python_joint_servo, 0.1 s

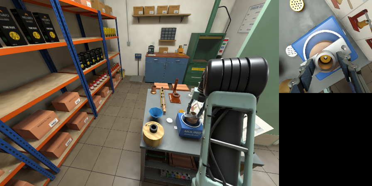R joints -3 31 -22 85 12 67 -6, 555 -120 989, -1 0 -100, -26 -97 0, 55. Torso joints 311. Base. Head 12 33. Camera 7 154 1467, 82 18 -55, 22 -98 0
arm.servo_j([-0.047, 0.544, -0.390, 1.475, 0.211, 1.174, -0.112])
arm.gripper.move(0.055)
torso.move(0.311)
base.move(0.000, 0.000, 0.000)
head.move(0.217, 0.580)

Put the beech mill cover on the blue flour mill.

arm.servo_j([-0.048, 0.533, -0.392, 1.462, 0.206, 1.196, -0.108])
